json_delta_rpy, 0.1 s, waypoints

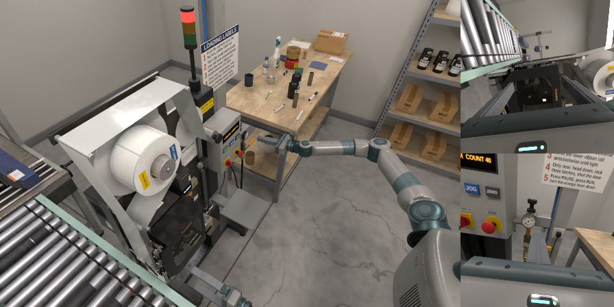R 782 -653 1048, 97 -18 -16, -18 -98 0, 0. L 787 167 1056, 98 -21 0, 0 0 100, 128. Base. Camera 541 500 2043, 25 -68 -69, -94 -34 0

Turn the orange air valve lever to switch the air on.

{"right": {"position": {"x": -2.8, "y": -52.2, "z": -19.0}, "rotation": {"roll": 0.2, "pitch": 1.7, "yaw": 2.2}}, "left": {"position": {"x": 0.0, "y": -0.1, "z": 0.0}, "rotation": {"roll": -0.1, "pitch": 0.0, "yaw": -0.7}}, "base": {"forward": -0.2, "left": 0.0, "turn_left": 0.0}}
